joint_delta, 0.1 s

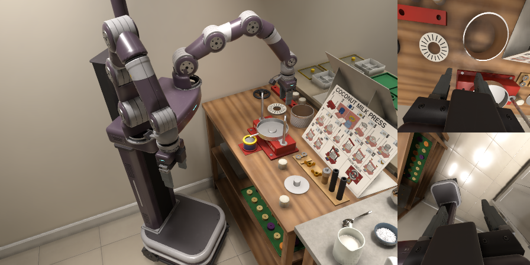R joints 31 -5 22 126 1 36 -31, 282 -319 1084, 1 0 -100, -1 -100 0, 78. L joints 37 59 5 80 0 36 5, 448 476 905, 0 0 -100, 66 -75 0, 52. Torso joints 784. Base. Camera 741 -895 1831, -40 67 -63, 89 44 -11

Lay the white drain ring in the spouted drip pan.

R498501500499498500503500 L563543498456496499429500 B500500500
